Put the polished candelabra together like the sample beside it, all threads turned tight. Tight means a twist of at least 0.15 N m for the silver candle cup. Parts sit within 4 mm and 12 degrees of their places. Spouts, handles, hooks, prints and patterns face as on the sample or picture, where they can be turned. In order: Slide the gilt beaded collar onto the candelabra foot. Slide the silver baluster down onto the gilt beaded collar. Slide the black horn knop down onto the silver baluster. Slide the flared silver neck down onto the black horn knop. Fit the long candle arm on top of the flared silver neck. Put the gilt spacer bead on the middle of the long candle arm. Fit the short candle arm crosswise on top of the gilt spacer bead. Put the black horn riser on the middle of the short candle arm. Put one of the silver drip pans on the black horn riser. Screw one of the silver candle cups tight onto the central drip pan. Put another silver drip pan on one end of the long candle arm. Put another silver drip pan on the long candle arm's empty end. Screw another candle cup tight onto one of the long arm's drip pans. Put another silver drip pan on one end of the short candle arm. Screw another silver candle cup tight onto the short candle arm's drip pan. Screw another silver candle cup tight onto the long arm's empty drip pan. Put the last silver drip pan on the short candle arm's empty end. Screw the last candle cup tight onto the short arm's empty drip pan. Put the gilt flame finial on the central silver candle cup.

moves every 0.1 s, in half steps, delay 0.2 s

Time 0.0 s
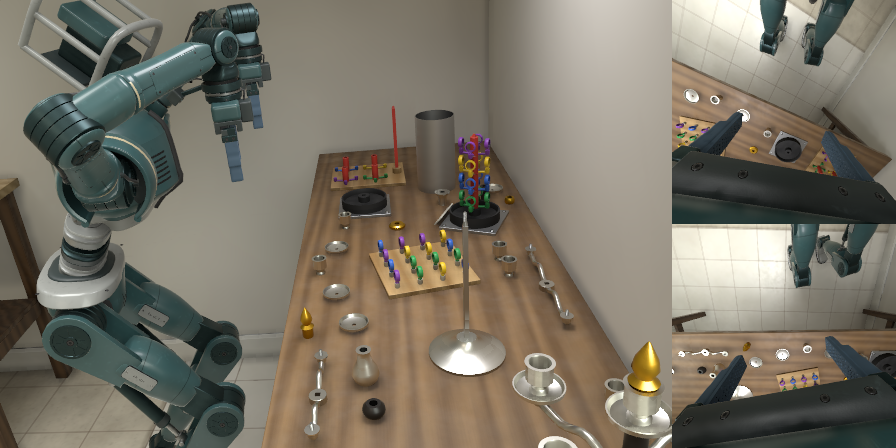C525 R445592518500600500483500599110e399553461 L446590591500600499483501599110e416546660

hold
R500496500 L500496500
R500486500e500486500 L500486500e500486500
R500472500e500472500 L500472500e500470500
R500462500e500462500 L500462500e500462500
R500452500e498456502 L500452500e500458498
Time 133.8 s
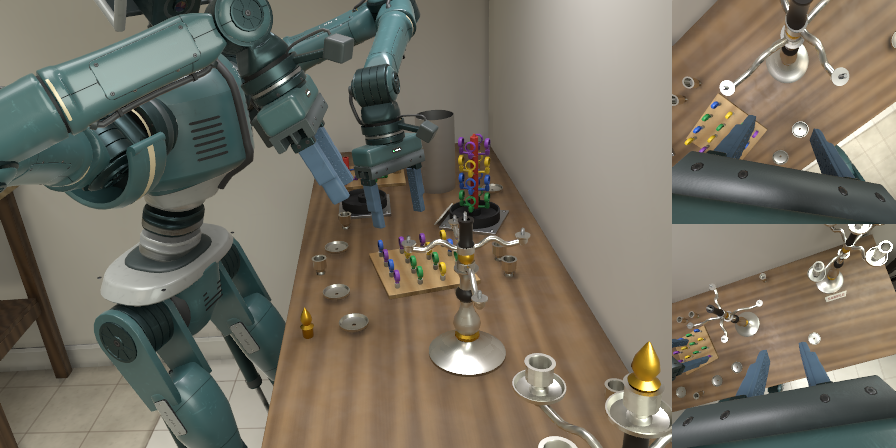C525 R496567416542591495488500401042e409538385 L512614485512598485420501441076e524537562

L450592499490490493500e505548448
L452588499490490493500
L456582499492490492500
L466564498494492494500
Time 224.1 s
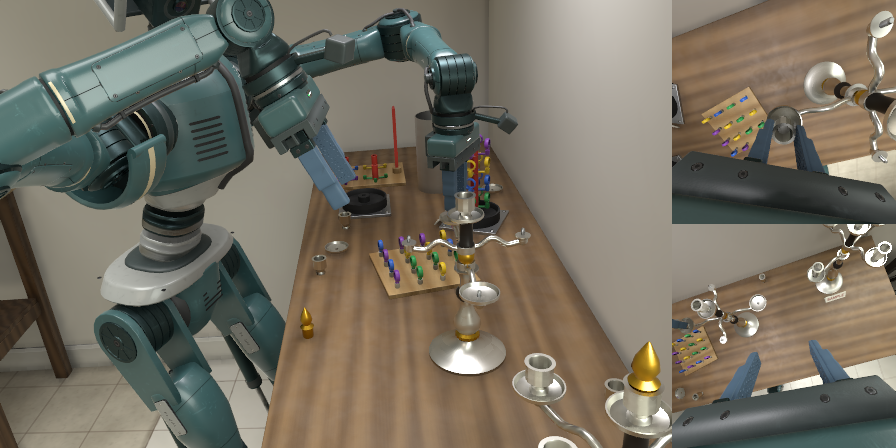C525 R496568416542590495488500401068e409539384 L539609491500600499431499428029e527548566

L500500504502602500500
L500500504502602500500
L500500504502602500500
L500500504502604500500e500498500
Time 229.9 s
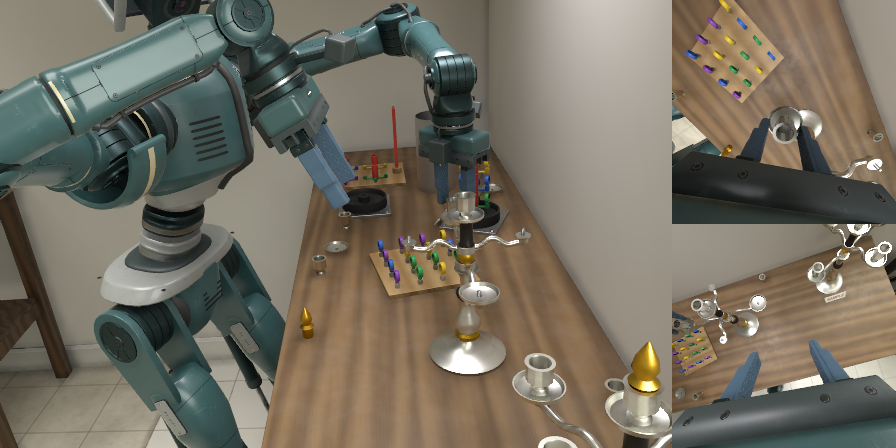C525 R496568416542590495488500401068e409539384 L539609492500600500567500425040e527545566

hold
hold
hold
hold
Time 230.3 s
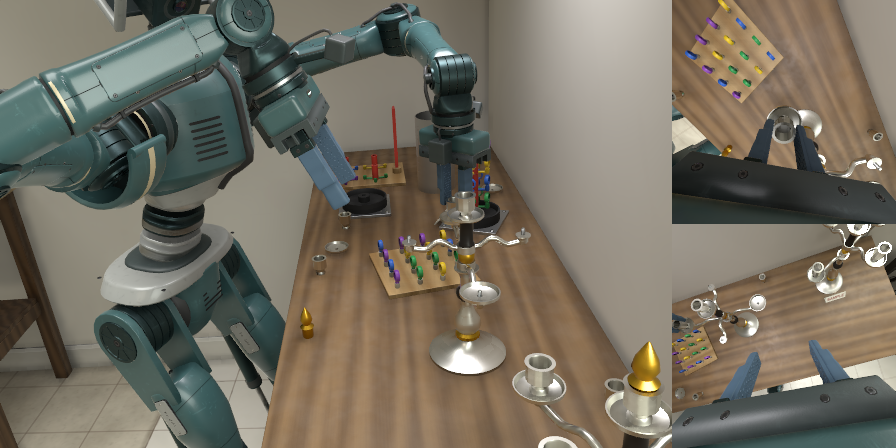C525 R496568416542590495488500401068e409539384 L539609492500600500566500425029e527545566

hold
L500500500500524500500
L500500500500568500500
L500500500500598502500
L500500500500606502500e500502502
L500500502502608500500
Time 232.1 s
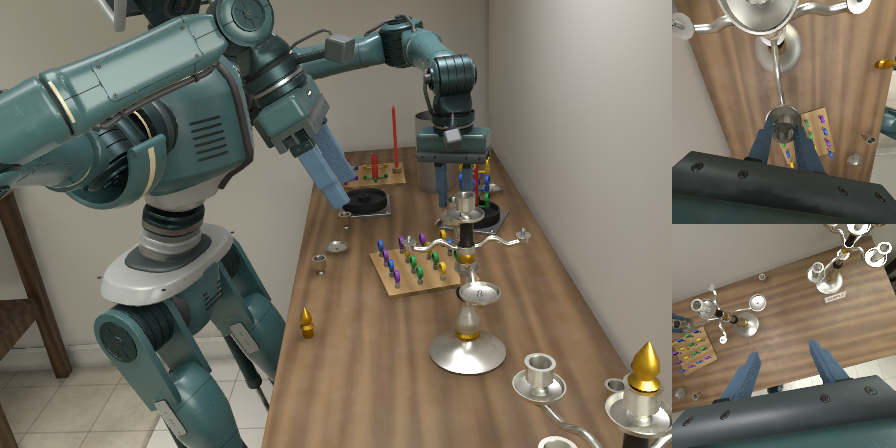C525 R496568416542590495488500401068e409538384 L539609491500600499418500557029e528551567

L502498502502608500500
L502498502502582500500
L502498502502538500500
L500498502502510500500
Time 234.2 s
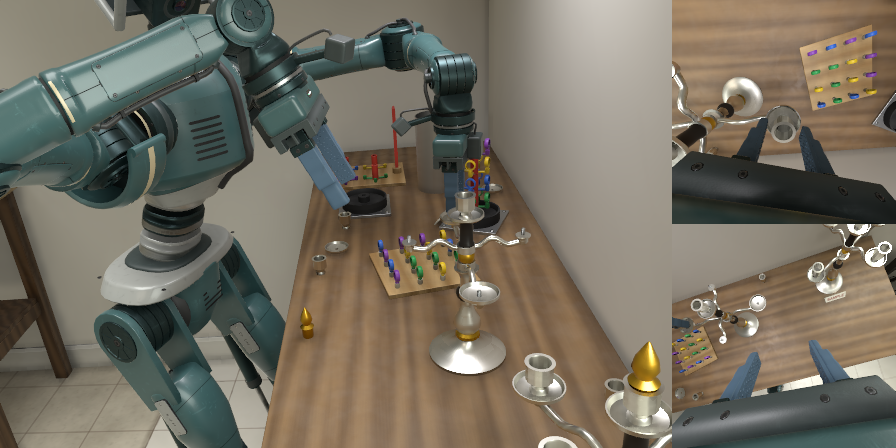C525 R496568416542590495488500401068e409538384 L539609492500600500534500594045e528553567

L456482531502504506500
L438516540505510512500
L427538548507514516500
L421548555509514518500
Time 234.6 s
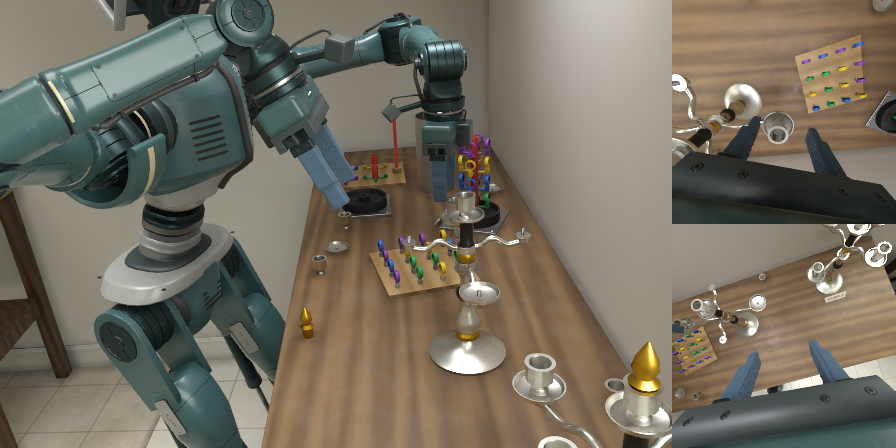C525 R496568416542590495488500401068e409538384 L532605497497600501537500593072e527552573

L417550557509514518500
L419550559509514518500e496526532
L424552565511514519500e496524534
L430552570511514517500e492524539
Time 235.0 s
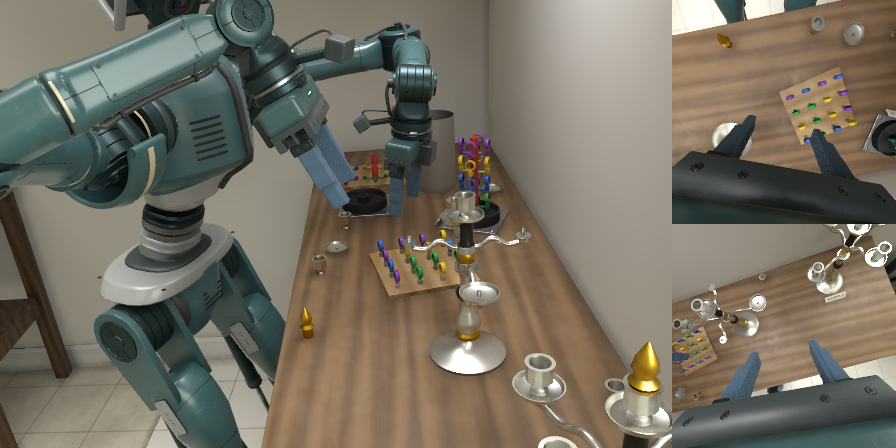C525 R496568416542590495488500401068e409538384 L514615509485599508547500588077e527558581

L436552578511514517500
L445548583511514517500
L453548587513516517500
L459550591513516515500
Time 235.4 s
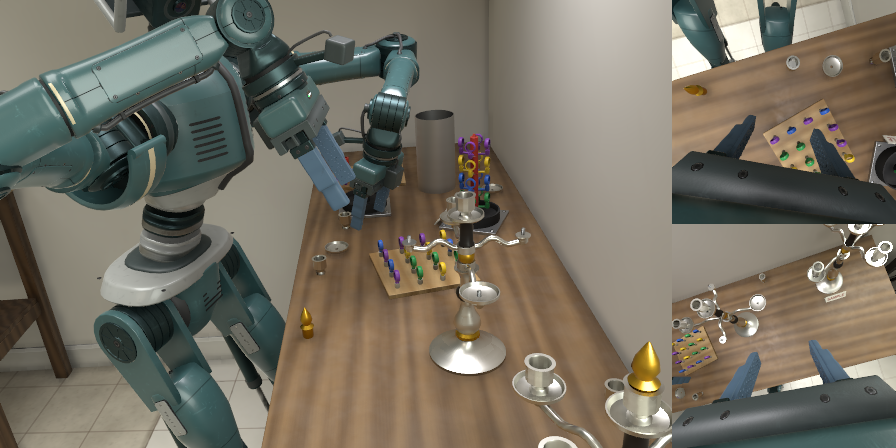C525 R496568416542590495488500401068e409539384 L499626525473595518557500582077e524564591

L465548594513514515500
L468548596513514515500
L469546592513514513500e473512546
L473542586513514513500
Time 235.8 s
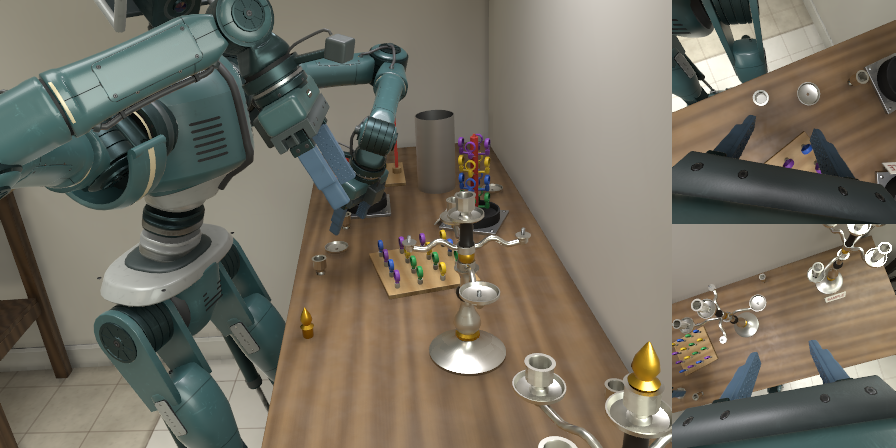C525 R496568416542590495488500401068e409539384 L490637546465589530566500575077e518570603

L480532565511510509500
L487522545508506506500
L493510522
hold
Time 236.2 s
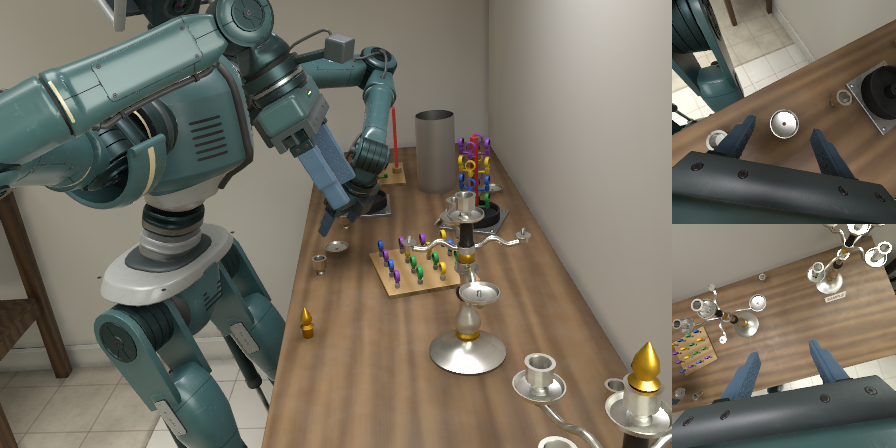C525 R496568416542590495488500401068e409539384 L484646562461583541572500569077e513571610

L500500500500500500500
hold
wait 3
L496522498
L492544498
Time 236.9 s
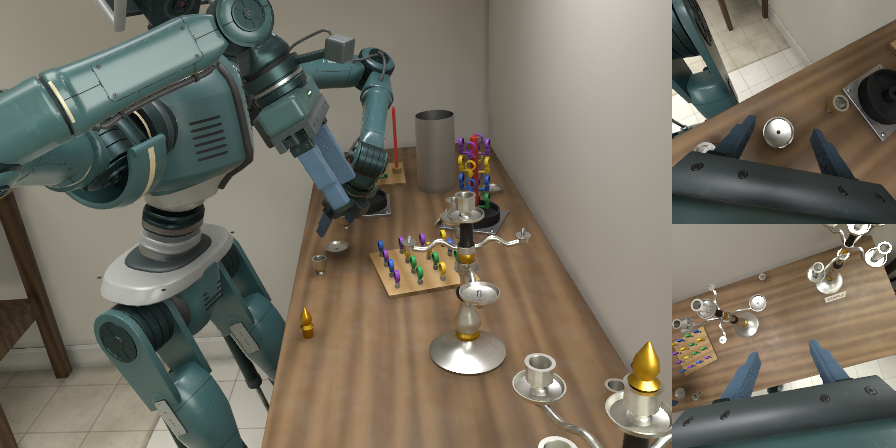C525 R496568416542590495488500401068e409539384 L484647564461582542573500569077e513572610

L492544500
L498534500
L500526500
L500520500
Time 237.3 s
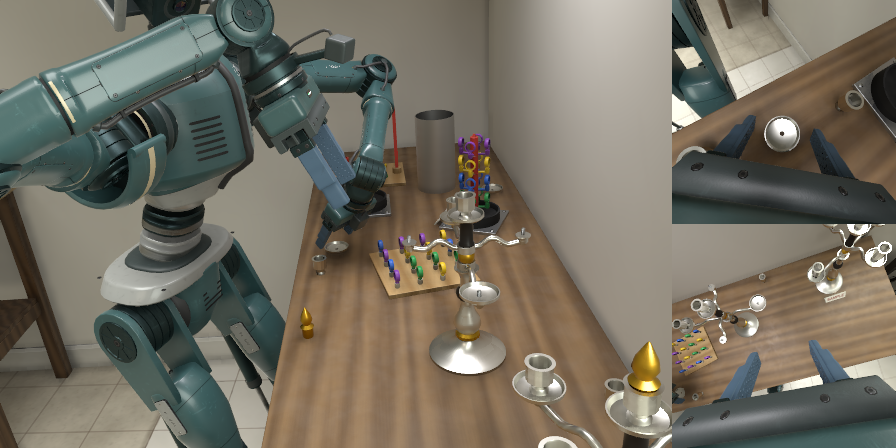C525 R496568416542590495488500401068e409539384 L483655564460582542573500569077e514576608

L500512500
hold
L500500500500502500500
hold
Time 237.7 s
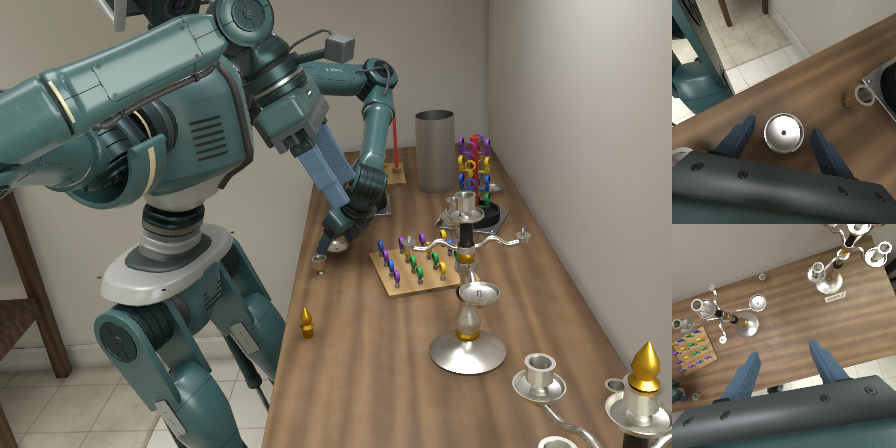C525 R496568416542590495488500401068e409539384 L483658564460582542573500569077e514577607

L500498500500500500460
L500498500500500500460
L500500500500500500460
L500500500500500500460
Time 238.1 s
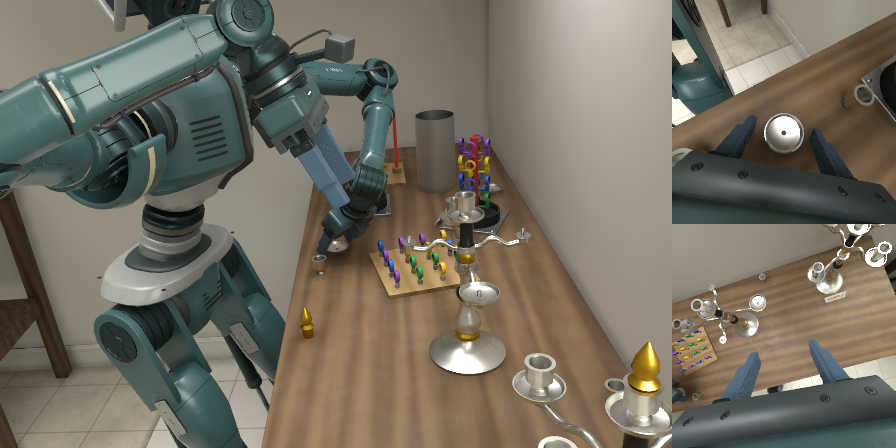C525 R496568416542590495488500401068e409539384 L483658564461582542573500568066e514577607

L500500500500500500460
L500500500500500500490
L500500500500500500490
L500500500500500500490
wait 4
L504472496
L509446489500498500500
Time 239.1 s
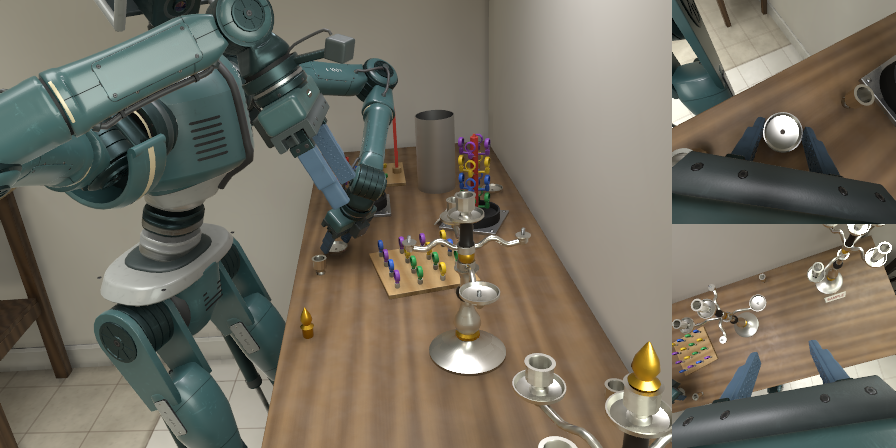C525 R496568416542590495488500401068e409539384 L483658564461582542573500568052e514577607

L515438479500490500500
L520442471500482500500
L526444462500474500500e506472500
L530444456500466500500e506470500
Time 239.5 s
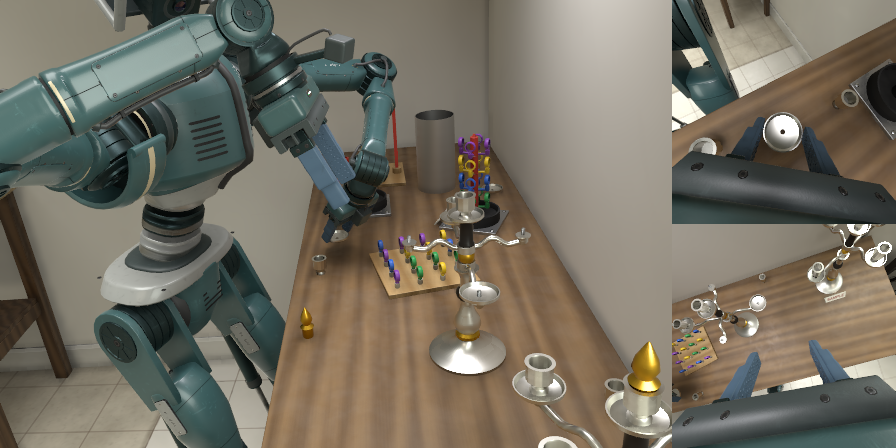C525 R496568416542590495488500401068e409539384 L485647561459582540570500572052e514572608

L533444454500464500500
L535442454500464500500
L533442452500464500500
L533442452500464500500
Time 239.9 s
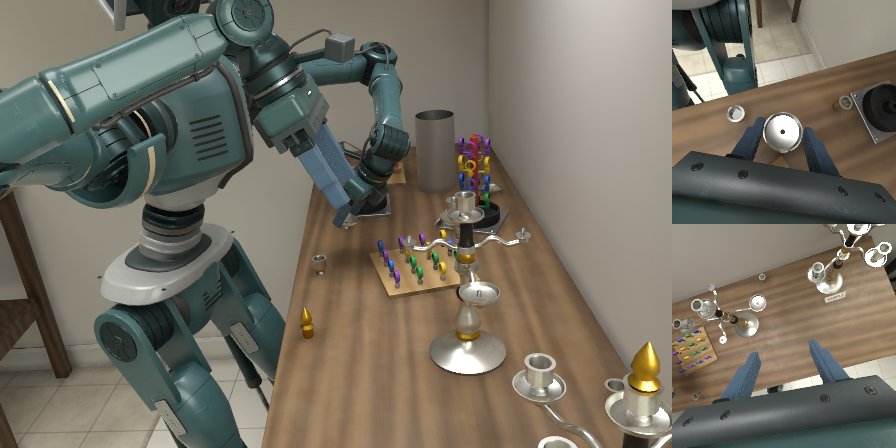C525 R496568416542590495488500401068e409538384 L492634551450582528549500587052e515566608

L535442452500464500500
L535444452500464500500
L535444452500464500500
Re500500500 L537442452500464500500e507474490
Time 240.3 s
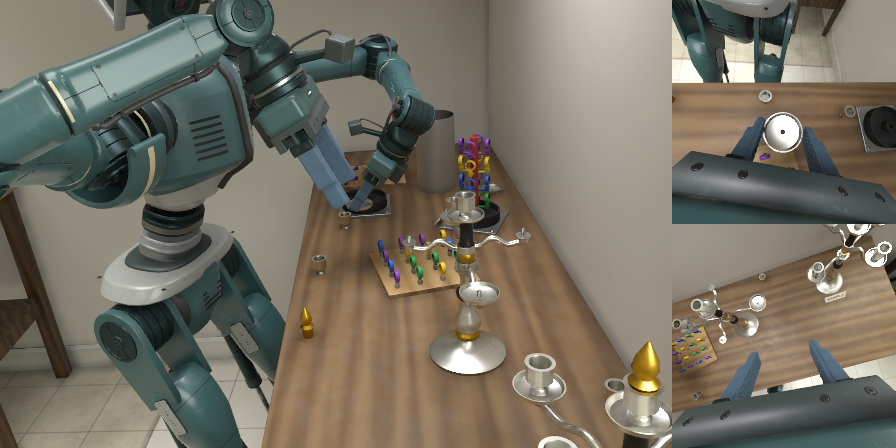C525 R496568416542590495488500401068e409538384 L500621540444582514523500597052e517562606

L537442452498464500500e507472486
L537444452498464500500
L539446450500462500500
L541450446500464500500
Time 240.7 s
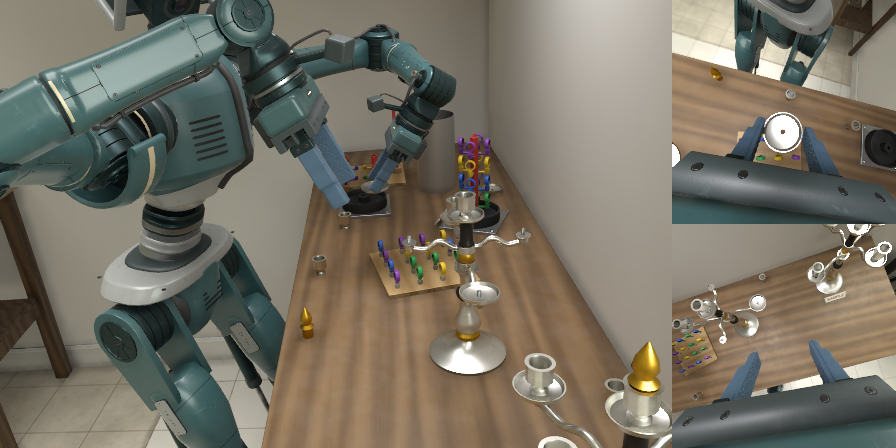C525 R496568416542590495488500401068e409539384 L508608530443582497495500600052e518557603

L545456443500464500500
L549464441500464500500
L552472437500464498500
L552480435500464498500e512482465
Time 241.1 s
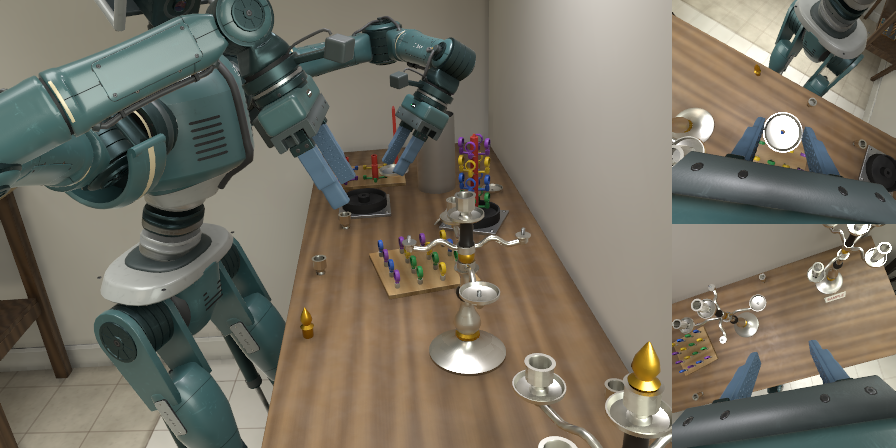C525 R496568416542590495488500401068e409538384 L518598517445582482467499595052e521554597

L554488435498464500500
L556496435498462500500
L556504435500462498500
L556510435500464498500
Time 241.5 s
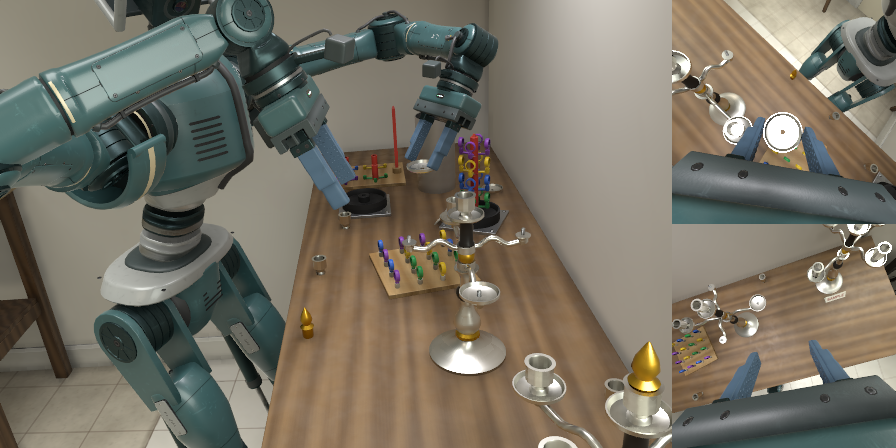C525 R496568416542590495488500401068e409539384 L530594503452582467443499582052e524552588

L556512435500464498500
L558512436500464498500
L558512436500464500500
L556512437500464500500e505496450
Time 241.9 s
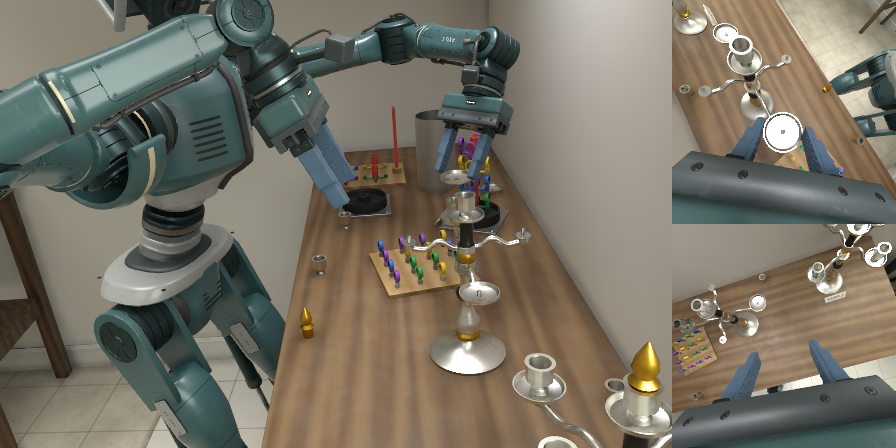C525 R496568416542590495488500401068e409539384 L543595488464582456422500563052e527552578

L555512439500464498500
L551510445500466498500
L540510458500476498500
L528506470500484498500
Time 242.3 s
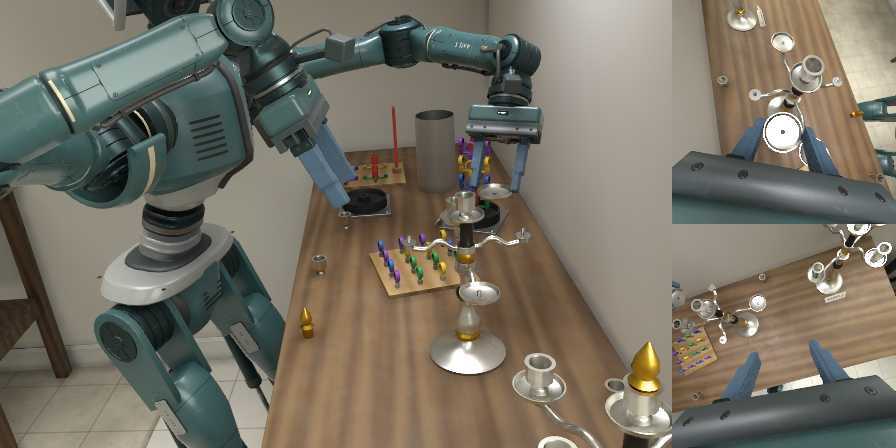C525 R496568416542590495488500401068e409538384 L555597475477582448408499539052e528552566

L513504485
L504502498500496500500
L500500502
hold
